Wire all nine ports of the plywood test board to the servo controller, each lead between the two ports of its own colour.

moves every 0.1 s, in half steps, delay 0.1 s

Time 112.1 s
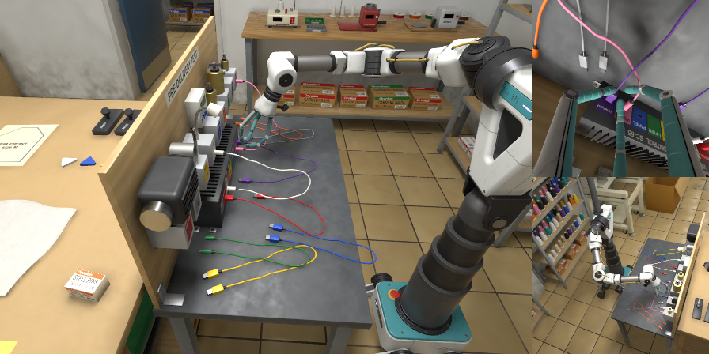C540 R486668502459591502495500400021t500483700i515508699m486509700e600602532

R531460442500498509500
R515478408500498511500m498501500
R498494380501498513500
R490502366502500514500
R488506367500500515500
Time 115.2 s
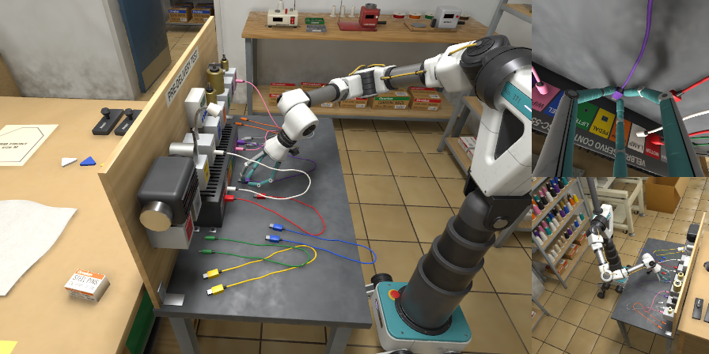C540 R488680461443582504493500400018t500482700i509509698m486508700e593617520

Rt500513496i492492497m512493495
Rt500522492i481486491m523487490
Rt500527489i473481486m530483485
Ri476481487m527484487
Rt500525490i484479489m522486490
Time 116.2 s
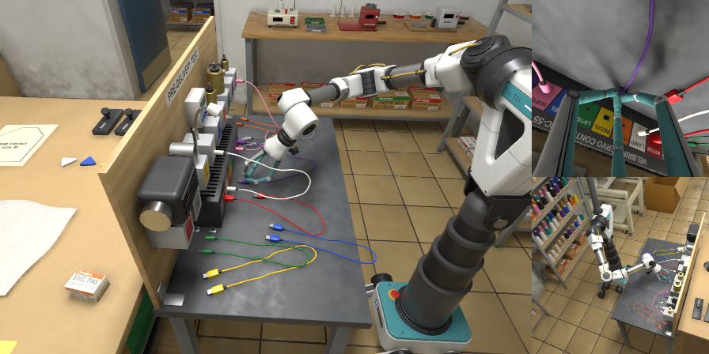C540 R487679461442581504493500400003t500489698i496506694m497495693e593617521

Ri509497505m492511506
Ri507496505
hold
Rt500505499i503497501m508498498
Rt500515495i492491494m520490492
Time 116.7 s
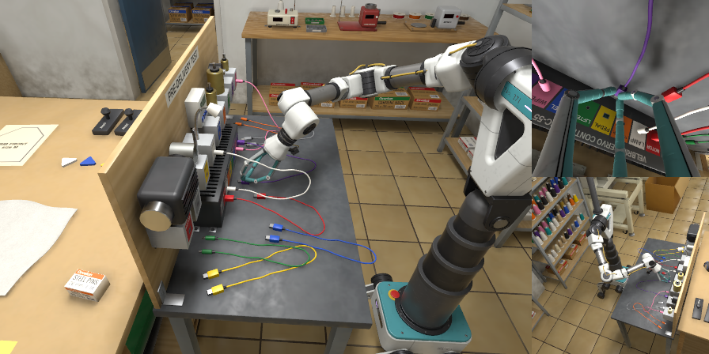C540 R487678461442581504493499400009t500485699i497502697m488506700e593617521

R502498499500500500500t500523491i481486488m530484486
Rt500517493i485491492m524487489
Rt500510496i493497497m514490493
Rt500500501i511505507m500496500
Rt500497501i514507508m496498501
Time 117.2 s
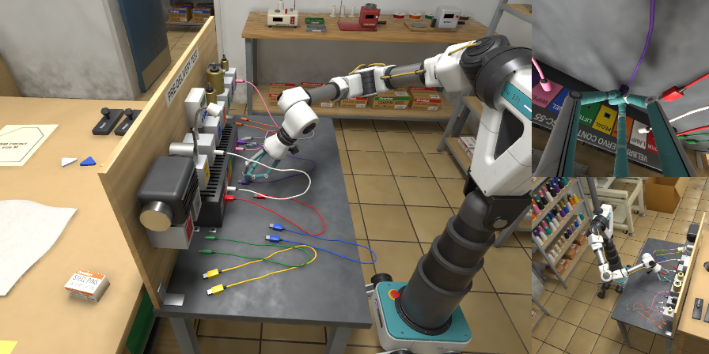C540 R487678461442581503493499400005t500495696i484491689m502503695e593616521

R501498497500500500500
Rm499498500
Rt500502500m500497500
R502496499
Rm499497500
Rt500497500i515508506m494499501
Rt500490501i525514507m486504502
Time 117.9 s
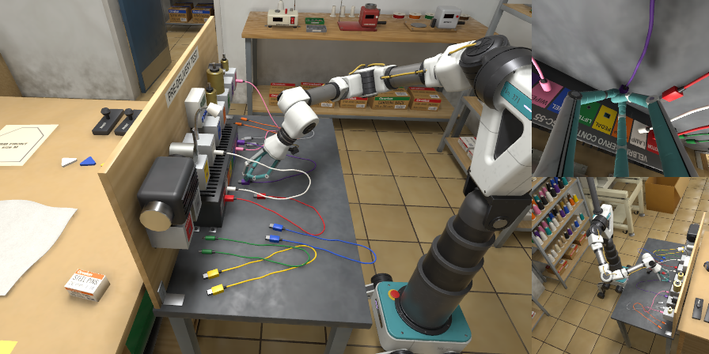C540 R487678461442581503493499400005t500492698i488493692m500505697e593616521

Rt500486502i531518508m481506503
Rt500490501i522514504m486505501
Ri519511504
Ri519509504
Ri521509504
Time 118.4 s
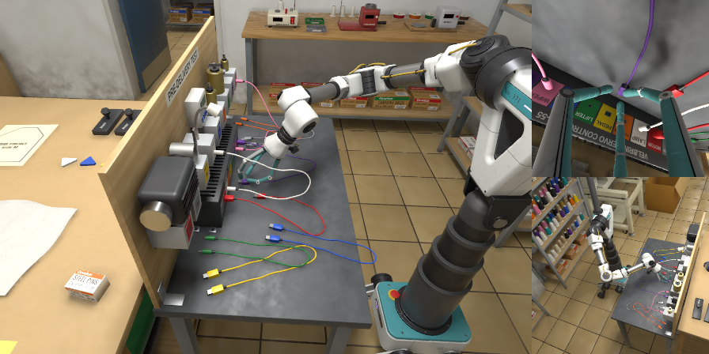C540 R487677461441581503493499400026t500477699i509507696m480512699e593616521

R505506498i522509505
R520504495503500497500i523509505
R532498494i524509506
R528478494i524508506
R509452496i505501502
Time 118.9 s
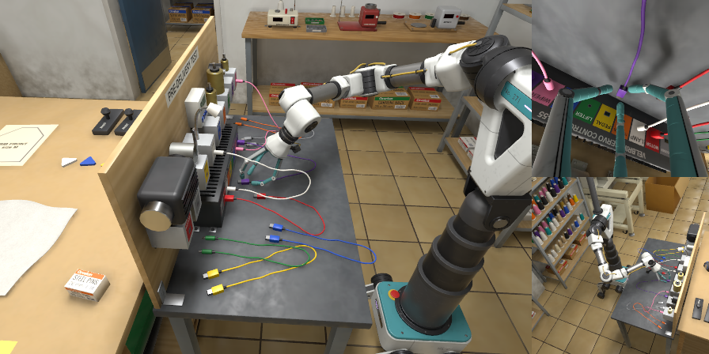C540 R489677461442582504493500400039t500476699i525515700m479512699e594616521

R490442498i499498500
R478444499i489495498
R482464499499500498500i490496498
R493482499i493498499
hold
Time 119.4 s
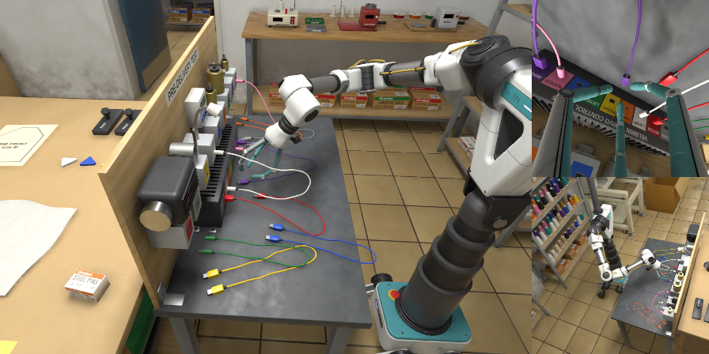C540 R488667461443582504493500400038t500476699i524513700m479512699e592613522

R501496497i498499500
hold
hold
hold
R499510498501484502500
R499524498501468502500
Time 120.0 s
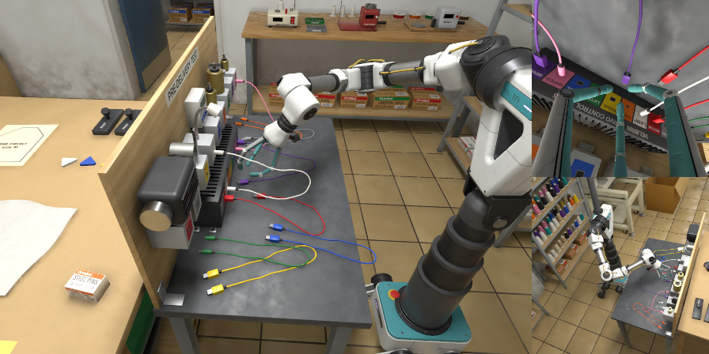C540 R487667461443582503494500400035t500476699i520512700m479512699e591613521

R497534499500458500500
R497534497500458500500
R497536497501468502500
R498538496499480503500e512502508
R500536496
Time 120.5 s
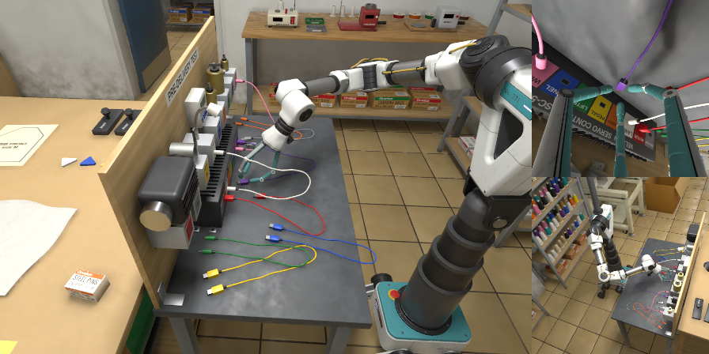C540 R486675460444582488521500402035t500476699i520512700m479512699e596613524

R501532497500496500500
R503522497
Ri504501501
Ri508502502
Rt500502500i504500502m502499500
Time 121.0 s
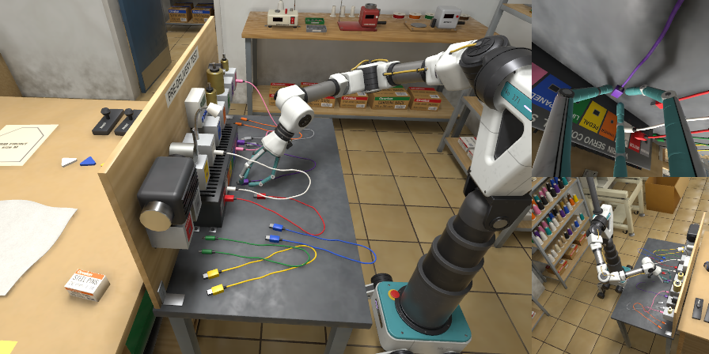C540 R486679459444582486524500403030t500476699i513510697m479512699e597614524

Rt500504500i502499502m504498500
R500506500t500504500
Rt500504500i502499502m504498500
Rt500505500i502498502m503498500
Rt500499500i506501502m503498500
Rt500499500m503498500
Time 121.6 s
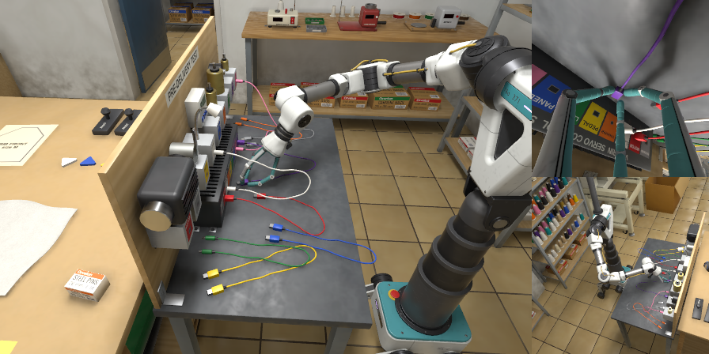C540 R486680459444582486524500403020t500482700i509509697m484509699e597614524

Rm503498500
Rm503498500
Rm503498501
Rm504498500
Rt500505499i501497501m505497498
Rt500508497i497495499m508495496
Rt500508497i496495499m508494496
Rt500509498i495495499m508493497
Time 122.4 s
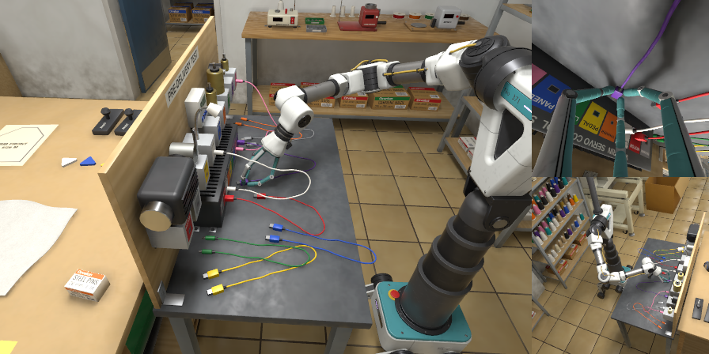C540 R486680459444582486524500403015t500482699i509508697m490507699e597614524

Rt500510497i494494498m509492496
Rt500511497i493494497m510491496
Rt500512496i493493496m511490495
Rt500513496i492492496m512489495
Rt500514496i492491496m513488494
R504500498t500515495i491490495m513487493
R504496498t500517495i490490495m514486493
R504490498t500518494i489489494m514485492
R504484498t500519494i488488494m515484492
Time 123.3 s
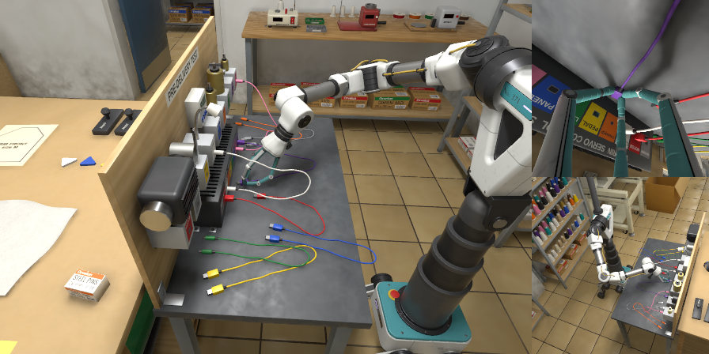C540 R486680459444582486524500403011t500482699i505507696m494507698e597614524

R501480497t500518494i490488495m512484493
R501484497
Rt500519494
Rm511483493
hold
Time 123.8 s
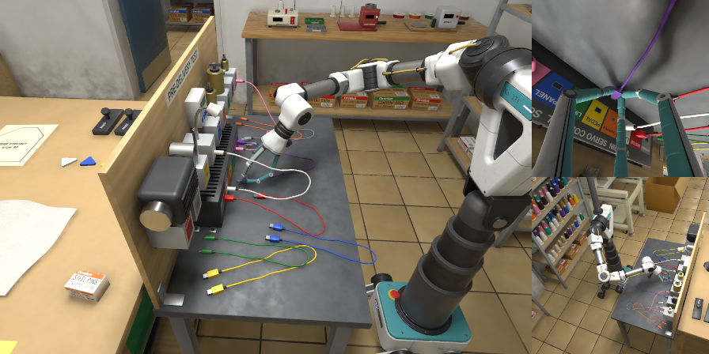C540 R486678459444582487524500403010t500482699i504506696m494506698e596613525

hold
R503474501i491488494m510483493
R505452506
R510436526500504500500
R516436550500506500500t500520493i492488495m510482494
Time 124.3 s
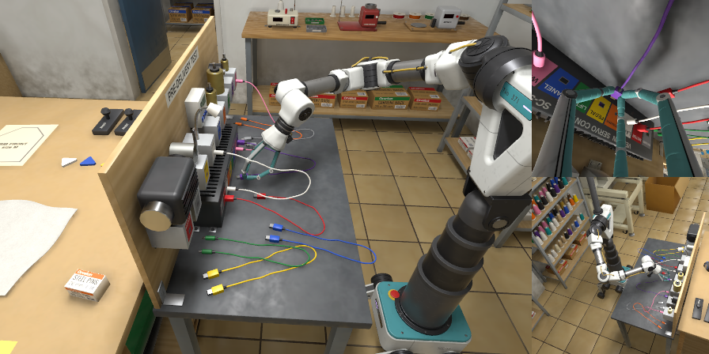C540 R487673460444582487524500403010t500482699i504506696m494506698e597612526

R522436578500508500500
R525436599500510500500
R529436608500512500500
R530436609500512500500t500521492i493488495m509482493
R530436609500512500500
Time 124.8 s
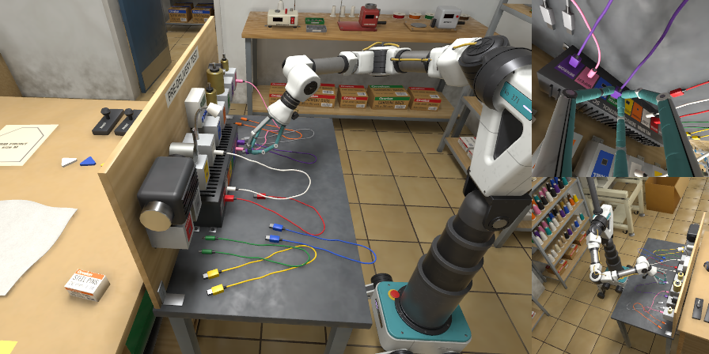C540 R491659480443582491516500401010t500482699i504506696m493505698e606603534

R531436611500514500500
R531436611500514500500
R530436609500514500500t500521493i494487495
R528434610500512500500
R528436610500512500500
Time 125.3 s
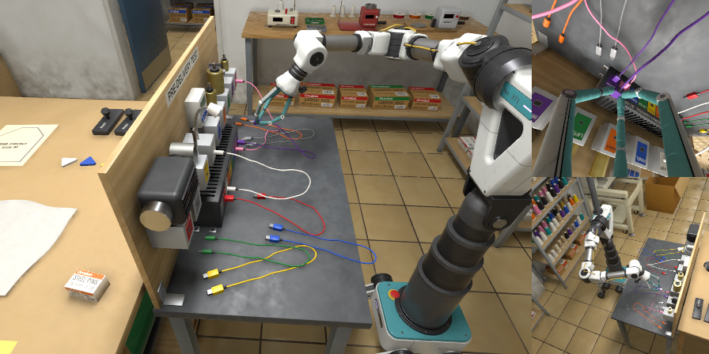C540 R498645506443582496506500400010t500482699i504506696m493505698e620591542

R526434611500512500500
R518436608502512499500
R487446593502512499500
R458460572500512500500e466510493
R439482541500510500500t500520493i495486495m508483494
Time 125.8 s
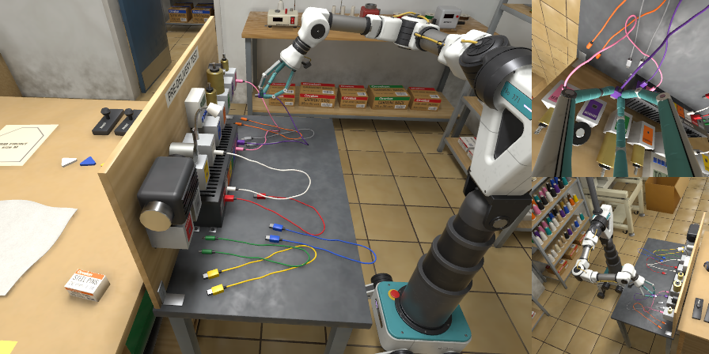C540 R500632530443582502497500400010t500482699i504506696m493505698e629582545

R440494518501508502500
R461500502503506501500
hold
hold
hold
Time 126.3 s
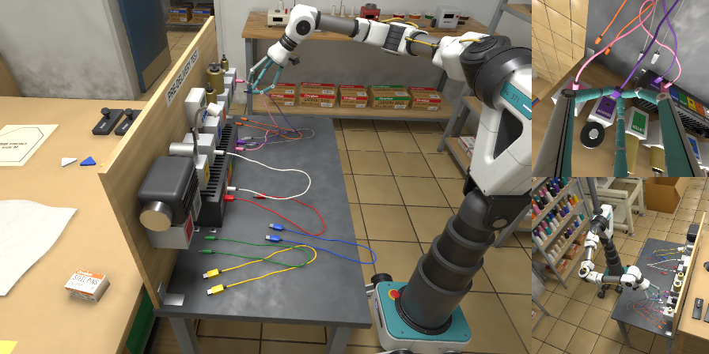C540 R490632535443582505492500400010t500481699i504505696m493505698e619586543

hold
hold
hold
R488498497503500501500t500522493i496486495
R472498497504500505500
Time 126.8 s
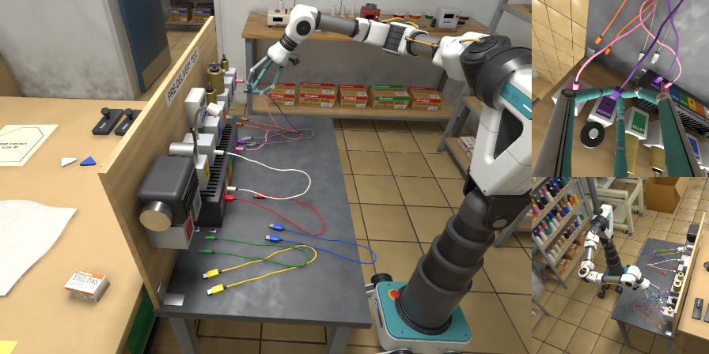C540 R490631535443582505492500400010t500481699i504505696m493505698e619586543

R463498497504498505500
R463498497504500505500t500521493i496485495
R469498499503500503500
R471496498
R473496499
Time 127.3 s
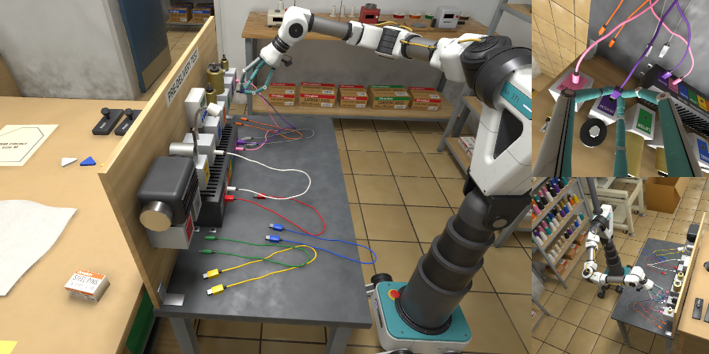C540 R482632535441580507492503400010t500481699i505505696m494505698e613589541

R477496497
R486498498
hold
Rt500523492i492484493m509482493
Rt500525491i488482492m511480492
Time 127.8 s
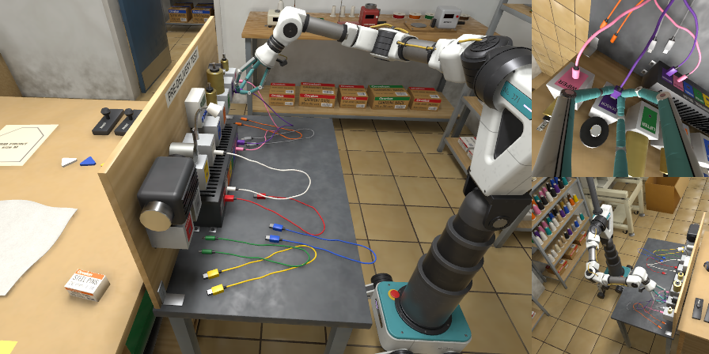C540 R478632535441580507492503400010t500481699i506504696m495505698e609590539

Rt500528490i486481491m514478491
Rt500535486i482479488m517476488
R493496499i480478486m520474486
R488498499t500534486i479477486
R482498499
R482498499m519473486
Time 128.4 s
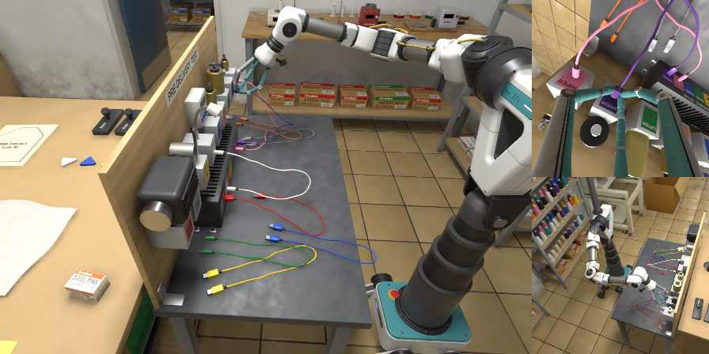C540 R478631535441580507492503400009t500481699i504504696m495504698e608590538

Ri480478486m518473486
hold
Rm516472487
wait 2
R497498499t500530489i486480490m510476491
R504498498t500521493i489488494m509489495
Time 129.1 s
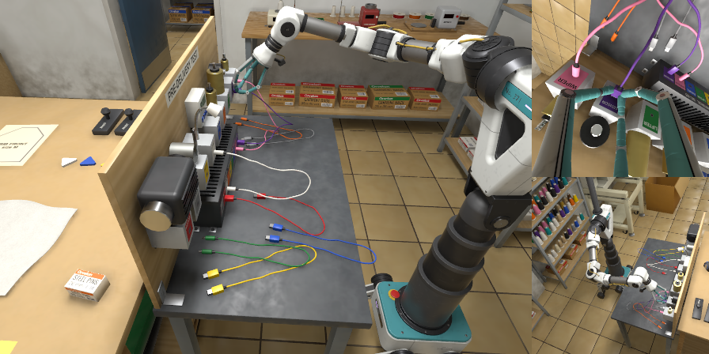C540 R477631535441580507492503400008t500481699i505504696m497504697e606591538

R505498498t500507498i497495498m502494498
Rt500499500i501500500m500500499
Rt500499500m500500499
Rt500499500i502500500m499501500
hold
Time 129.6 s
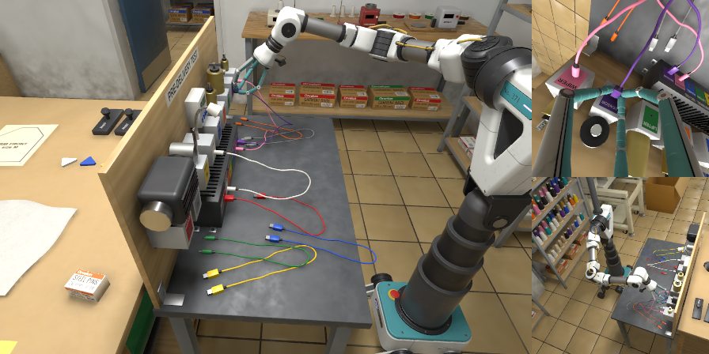C540 R477632535440580507492503400012t500478699i506505696m495506697e608590538

R504496498499500498500i501500500
R509496500499498487500
R513496501496498476500
R516496502494496468500i501499500m500499500
R516496502494496468500
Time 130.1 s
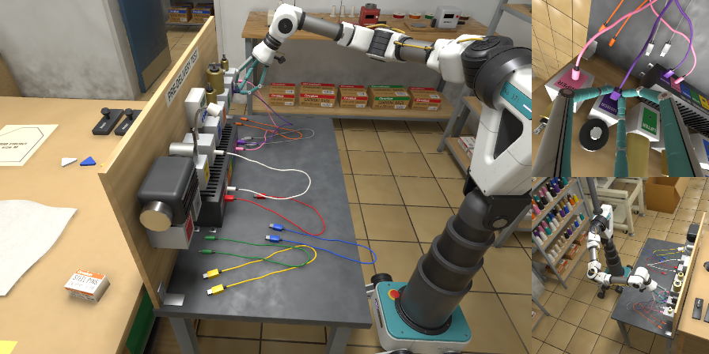C540 R479632535448585505493502400015t500478699i507506696m494507698e605590537

R513496499496498477500
Rt500502500
Rt500503500m501498499
Rt500501500i504502503m498498501
R504496498t500503501i502501504m500497502
Rt500503501
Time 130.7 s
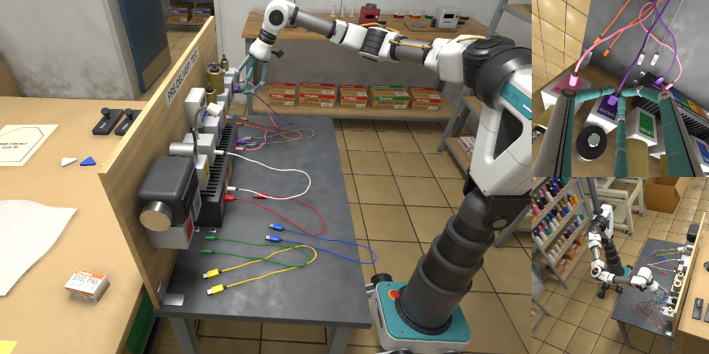C540 R481632535459591502495500400014t500480699i509506697m493507698e598588534

Rt500504500i497498500m503497500
Rt500506500i495497500m504495500
Ri495497500m504495500
Rt500500499i496497500m505495499
Rt500499499i495497500m506494499
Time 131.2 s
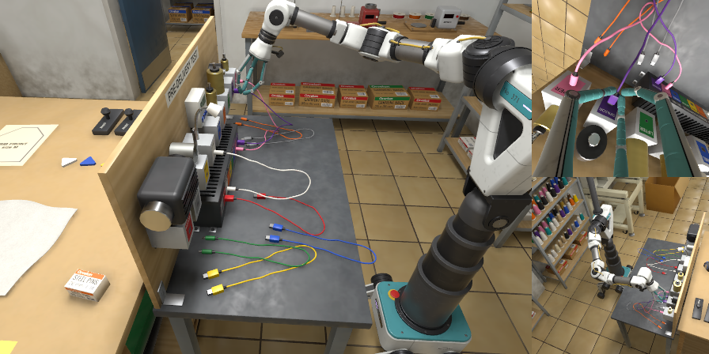C540 R481632536459591502495500400008t500485700i506504700m494506701e598588534

Ri495497499m507493498
Ri494497499
Rt500504499i493497497m507493496
Rt500510497i487494494m514490493
Rt500515495i481491491m520486489
Ri481492491m520486489
Rm519486490
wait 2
R498496490t500518493i475489487m524483486
R491494484t500520492i474488486m526482485
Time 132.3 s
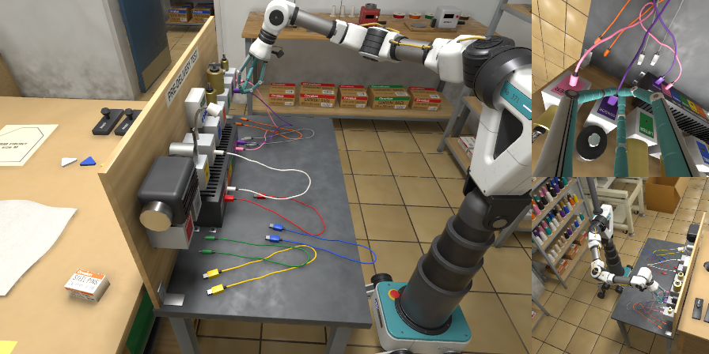C540 R481632536459591502495500400002t500485699i503499699m498504700e598588534

R486494484
R479494488t500517494i477490488m522484487
R474494490t500511497i483494493m515488492
R470494492t500506499i490498497m508492496
R476494491
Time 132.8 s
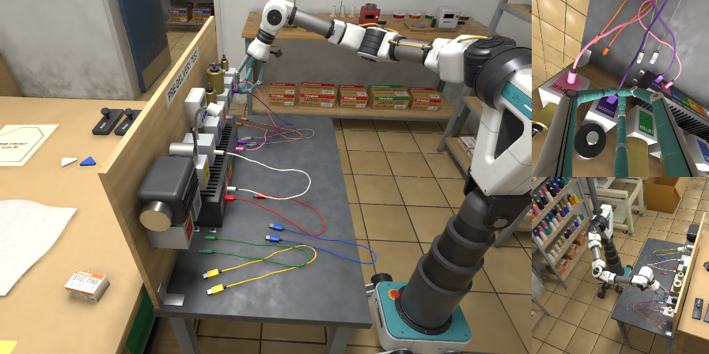C540 R480632534460592503494500400003t500485698i503498699m499504700e595588532

R476494491m509491495
Rt500508498i488497495m511490494
Rt500509498i486496495m512489494
Rt500510497i485495494m514489493
R479496492t500511497i484495493m515488492
R488496492t500512496i482494492m516487491
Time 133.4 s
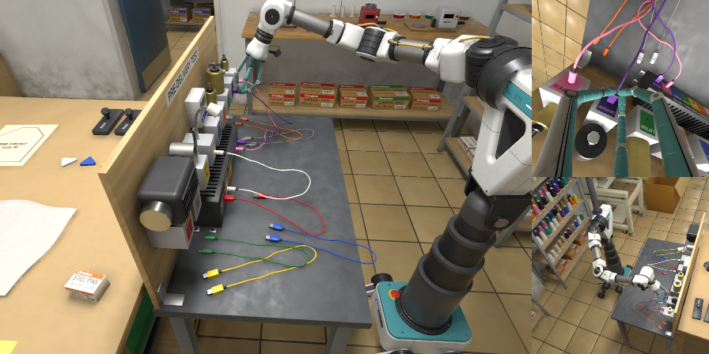C540 R480632534461592503493501400003t500485698i504498699m499504700e593588531

R498496495t500513496i481493491m517486490
R507496497t500511497i484495493m515488492
R514498498t500506499i490498497m508491496
R514498498
hold
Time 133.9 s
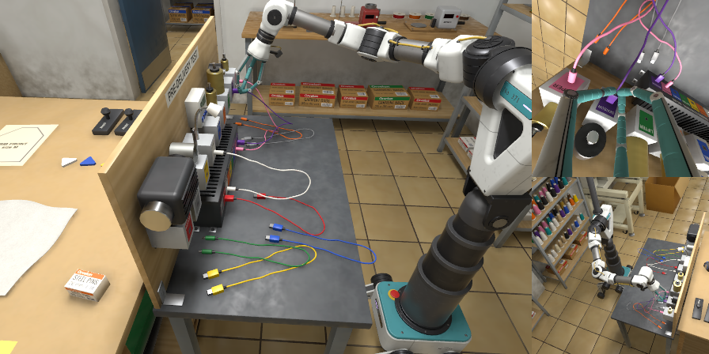C540 R480632534459591503494500400003t500484699i503498699m498504700e596588533

hold
Rm510492495
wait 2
Rt500505499i496502498m505495496
Rt500502500i505507500m496500498
Rt500499501i512510501m490503499
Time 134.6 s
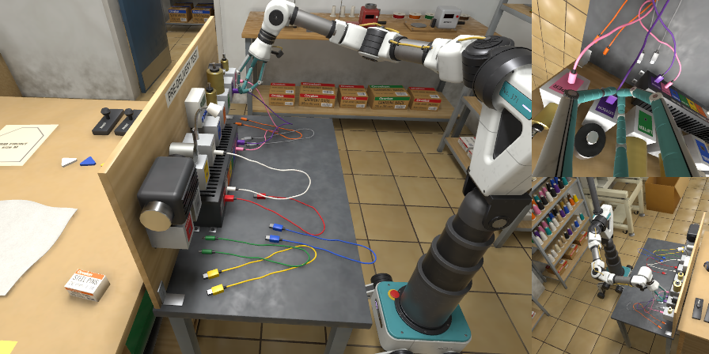C540 R481632534459591502495500400003t500485699i502498699m497504701e598588534

Ri513510502m490503500
Rt500498500i508505500
Ri502501500
hold
R505492498
R515480495
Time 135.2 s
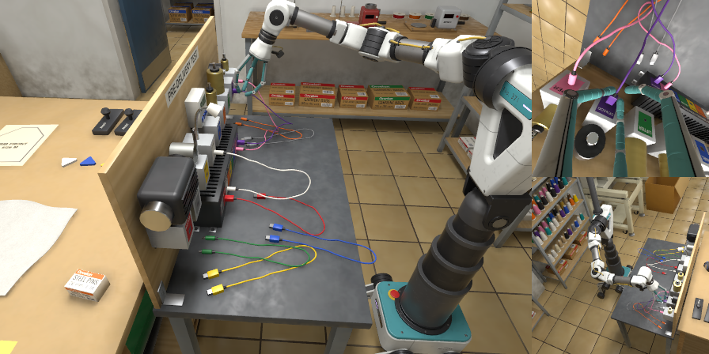C540 R481632535459591503495500400021t500483699i515508700m486508700e598588534

R531464495t500499500i501501500m498501500
R551448492
R564444482t500499500
R555454447
R537470407499500498500
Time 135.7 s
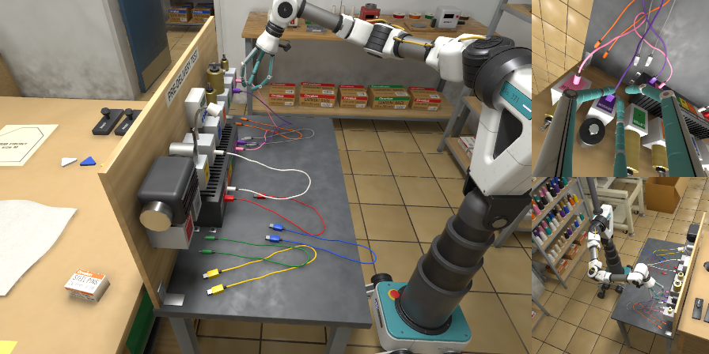C540 R489625533459591503494501400023t500482700i515509700m484509700e604586537

R516484376
R503492367
R498494365
R494496366
R494496366
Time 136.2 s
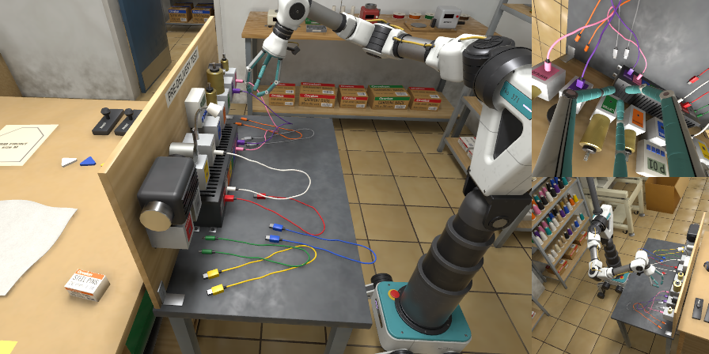C540 R493621509459591503494500400024t500482700i515509700m484509700e600587536

R494498365
R496498366499500498500e437506458
R494496366
R494496366
R494496366
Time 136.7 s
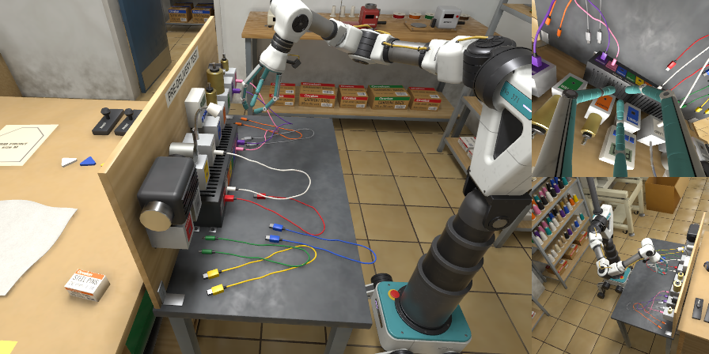C540 R491621479460592503494500400024t500482700i515509700m484509700e586588526

R496498366500502500500
R496498366
R495498364
R494496366
R494496366
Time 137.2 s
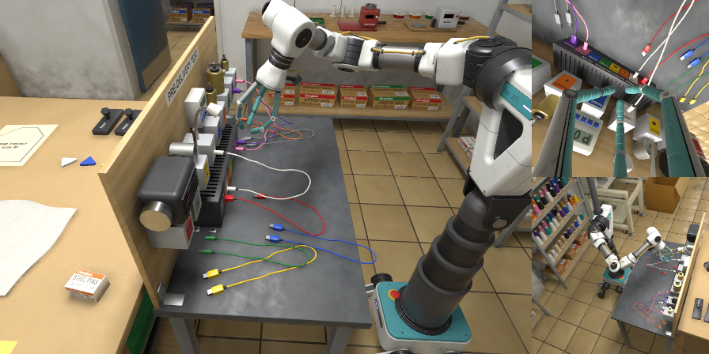C540 R490621450460592503493500400024t500482700i515509700m484509700e570590511

R494496366
R494498366499500498500
R494500366
R495510368
R493526374
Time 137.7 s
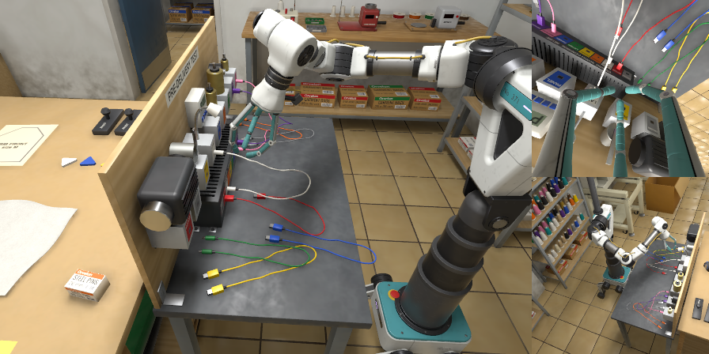C540 R488621420461592503493500400024t500482700i515509700m484509700e556588489

R493552391
R489580413
R490606445498500501500
R491620471
R491626489
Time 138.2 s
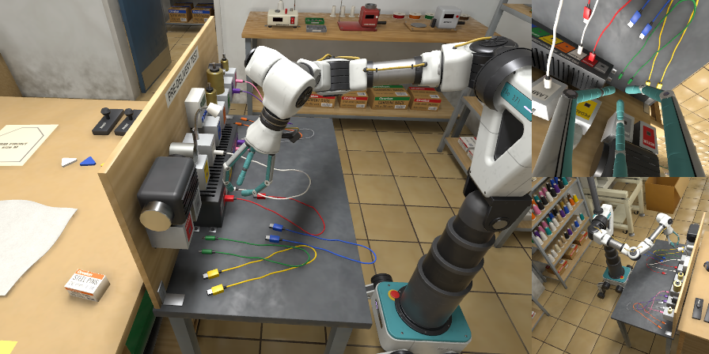C540 R485635397461592503493500400024t500482700i515509700m484509700e551594472

R491628495
R488624499
R485616500500502500500
R478590501
R476564500
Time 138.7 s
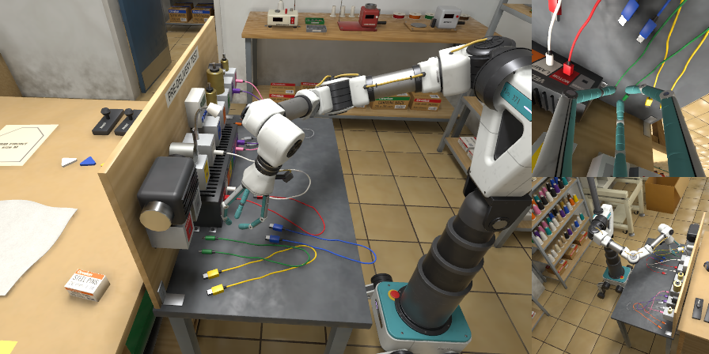C540 R482663396461592503492500400024t500482700i515509700m484509700e555607471

R480534500
hold
hold
hold
R486502498500504500500t500497500i502501500m498501500
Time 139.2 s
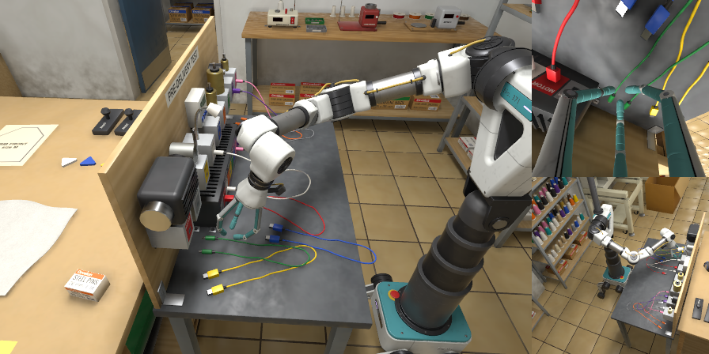C540 R479672397462592503492500400024t500482700i515509700m484509700e556610469

R471508498500508500500t500496500i504502500m497502500
R460514498501512502500
R460518498501512502500
R467522500
R478524499
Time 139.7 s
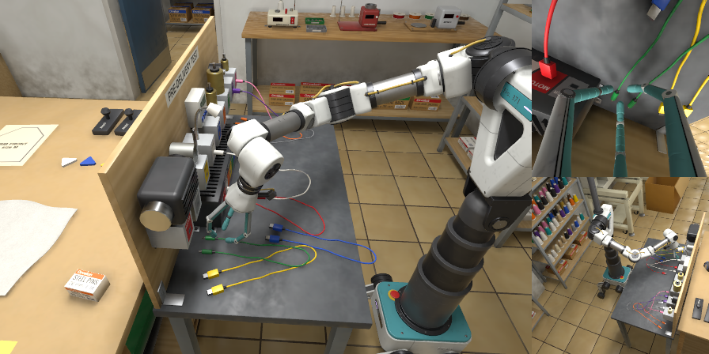C540 R471675397462592506485500401031t500478700i519511700m481511700e555610464

R485526500
R489524500
R494516501
Ri502501501
hold
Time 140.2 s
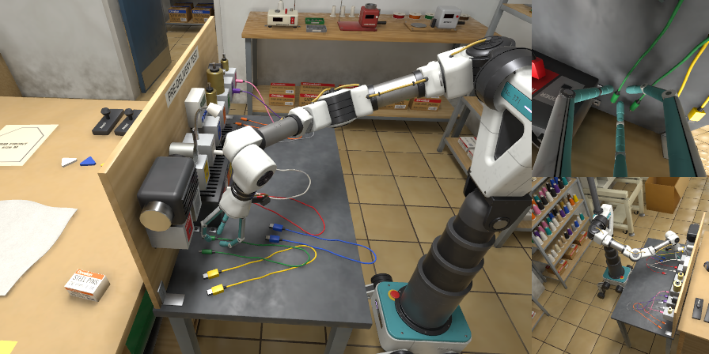C540 R468679397461592506485500401029t500478700i516510698m481511700e555611461

Rt500503500i501500502m503498500
Rt500505500i499499502m505497500
Rt500505500i499499502m505497500
Rt500505500i499498502m505497500
Rt500505500i499498501m505497500
Rt500505500i498498501m505497500
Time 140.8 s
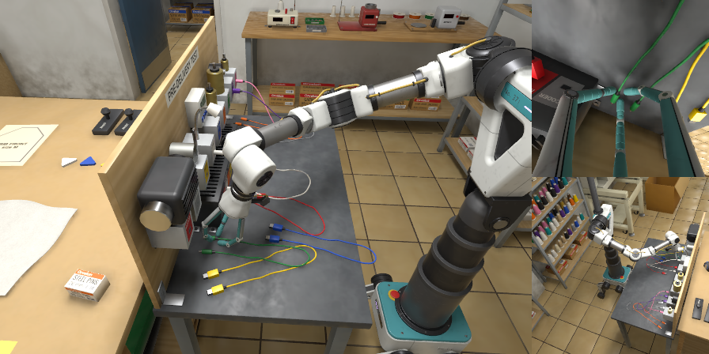C540 R468680397461592506485500401017t500484700i511507698m487508700e555611461

Rt500505500i498498501m505497500
Rt500500499i498498501m501499499
Rt500499500i497497501
R502500499i497497500
Ri497497500
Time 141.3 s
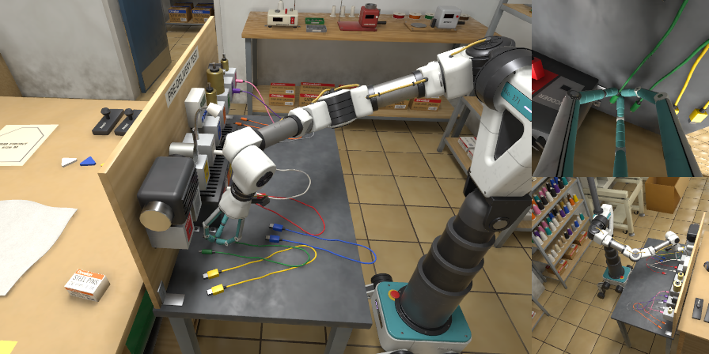C540 R468680397461592506485500401008t500487699i505504699m490506700e555611461

Rt500505498i498498498m505497498
Rt500509497i494495497m510495497
Rt500511496i490493495m512493495
Rt500508498i492494497m508494497
hold
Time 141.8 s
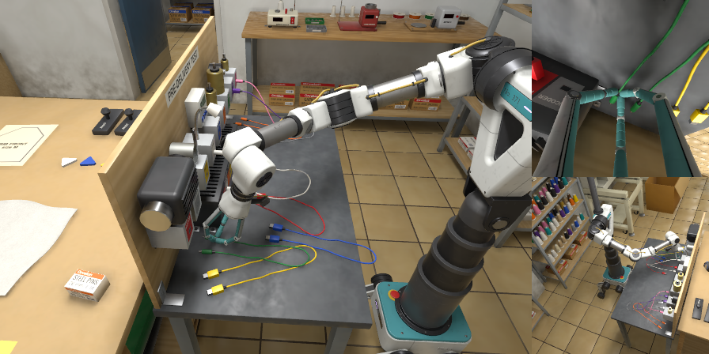C540 R468680397461592506485500401003t500488699i503503699m494505698e555611461

hold
R512478497
R525460497
R547444503
R567442512500498500500i492494496m508494497
